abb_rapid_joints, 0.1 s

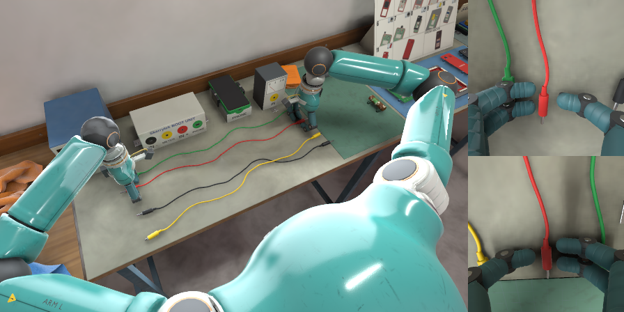R joints 74 87 -36 118 94 -95 57, 450 -311 860, 1 1 -100, 99 -10 1, 22, tips 0 -20 129, 12 19 130, -12 19 130. L joints 94 72 -53 108 91 -97 54, 499 226 861, 0 -1 -100, -100 9 0, 22, tips 0 20 129, 12 -19 130, -12 -19 131. Torso joints 366. Base. Camera 48 191 1531, 49 -31 -82, -53 -85 0
T_ROB_R: MoveAbsJ [74.5,86.6,-35.9,117.9,93.7,-95.5,56.6], vmax, fine, tool0;
T_ROB_R: g_MoveTo 22.0;
T_ROB_R: Set_thumb [0.0,-20.2,129.2];
T_ROB_R: Set_index [11.5,18.9,130.4];
T_ROB_R: Set_middle [-11.5,18.9,130.4];
T_ROB_L: MoveAbsJ [93.9,71.5,-53.0,108.5,91.3,-97.4,53.6], vmax, fine, tool0;
T_ROB_L: g_MoveTo 22.0;
T_ROB_L: Set_thumb [0.0,20.4,129.4];
T_ROB_L: Set_index [11.5,-18.7,130.5];
T_ROB_L: Set_middle [-11.5,-18.8,130.5];
Set_torso [365.9];
Set_base [0.0,0.0,0.0];

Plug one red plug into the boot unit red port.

T_ROB_R: MoveAbsJ [74.1,86.4,-36.1,117.8,93.3,-95.1,56.5], vmax, fine, tool0;
T_ROB_R: Set_thumb [0.0,-20.3,129.3];
T_ROB_R: Set_index [11.5,19.2,130.5];
T_ROB_R: Set_middle [-11.5,19.2,130.5];
T_ROB_L: MoveAbsJ [93.6,71.4,-53.2,108.4,91.0,-97.2,53.5], vmax, fine, tool0;
T_ROB_L: g_MoveTo 21.9;
T_ROB_L: Set_thumb [0.0,20.3,129.5];
T_ROB_L: Set_index [11.5,-19.0,130.6];
T_ROB_L: Set_middle [-11.5,-19.0,130.6];
